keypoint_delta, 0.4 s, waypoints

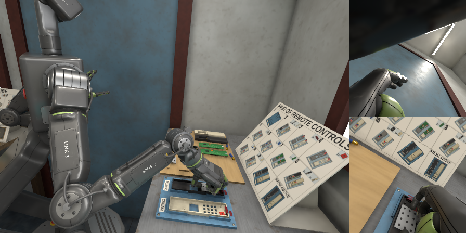R 144 420 487, 4 99 16, 99 -2 -11, 24, tips 16 20 106, 16 74 108, 6 44 68, -10 42 60, -22 40 54. L -367 172 927, 82 -49 29, 50 86 6, 96, tips 15 12 123, 21 -106 124, 4 -106 125, -13 -107 122, -28 -104 102. Base. Camera 435, 3 33 94, 100 -8 0

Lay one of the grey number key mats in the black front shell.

R500502500504500499495500500t501502500i500497499m500500500r500500500l500500500 Lt500500500i500500500m500500500r500500500
